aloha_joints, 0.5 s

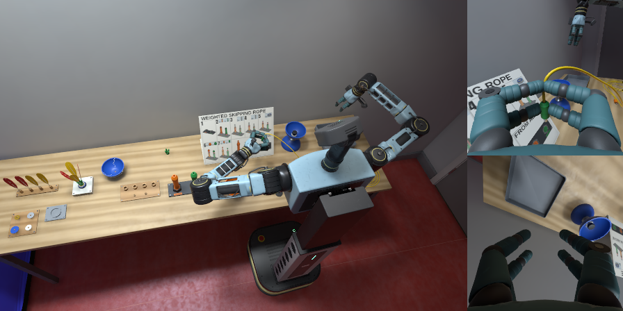R joints 99 75 -86 105 -87 87 97, 492 -345 322, 24 10 -97, -39 92 0, 42, tips 19 -29 131, 19 29 131, -19 29 131, -19 -29 131. L joints 32 79 -70 126 -138 -25 -83, 425 110 268, 52 -86 3, -85 -51 -14, 0, tips 19 4 109, 19 -7 109, -19 -12 108, -19 11 108. Torso joints 767. Base. Camera -447 564 1541, 52 -17 -84, -25 -97 4
[0.566, 1.380, -1.225, 2.203, -2.414, -0.443, -1.445, 0.00, 0.019, 0.004, 0.109, 0.019, -0.007, 0.109, -0.019, -0.012, 0.108, -0.019, 0.011, 0.108, 1.725, 1.312, -1.500, 1.835, -1.514, 1.510, 1.700, 0.38, 0.019, -0.029, 0.131, 0.019, 0.029, 0.131, -0.019, 0.029, 0.131, -0.019, -0.029, 0.131, 0.767, 0.000, 0.000, 0.000]

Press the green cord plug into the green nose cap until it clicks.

[0.564, 1.380, -1.224, 2.206, -2.410, -0.442, -1.450, 0.00, 0.019, -0.008, 0.099, 0.019, 0.011, 0.093, -0.019, 0.005, 0.094, -0.019, -0.005, 0.094, 1.725, 1.315, -1.500, 1.838, -1.514, 1.509, 1.700, 0.37, 0.019, -0.029, 0.131, 0.019, 0.029, 0.131, -0.019, 0.029, 0.131, -0.019, -0.029, 0.131, 0.767, 0.001, 0.001, 0.254]
